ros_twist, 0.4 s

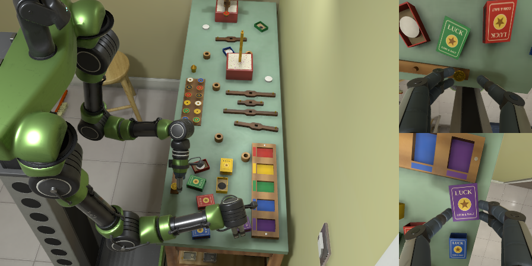R 550 -69 832, 18 4 -98, 29 -96 1, 43, tips 0 -30 145, 12 30 146, -12 30 146. L 335 98 824, -5 -3 -100, 6 -100 2, 41, tips 0 30 146, 12 -28 147, -12 -28 147. Base. Camera 478 -828 2259, -5 63 -77, 100 7 0

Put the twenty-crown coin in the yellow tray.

right_twist: {linear: {x: 0.150, y: 0.050, z: -0.016}, angular: {x: -0.01, y: 0.01, z: -0.49}}
right_gripper: {position: 0.028}
right_thumb: {thumb_x: 0.000, thumb_y: 0.000, thumb_z: 0.000}
right_index: {index_x: 0.000, index_y: 0.000, index_z: 0.000}
right_middle: {middle_x: 0.000, middle_y: 0.000, middle_z: 0.000}
left_twist: {linear: {x: -0.018, y: 0.011, z: -0.014}, angular: {x: 0.01, y: -0.06, z: -0.07}}
left_gripper: {position: 0.040}
left_thumb: {thumb_x: 0.000, thumb_y: 0.000, thumb_z: 0.000}
left_index: {index_x: 0.000, index_y: 0.000, index_z: 0.000}
left_middle: {middle_x: 0.000, middle_y: 0.000, middle_z: 0.000}
cmd_vel: {linear: {x: 0.000, y: 0.000}, angular: {z: 0.000}}
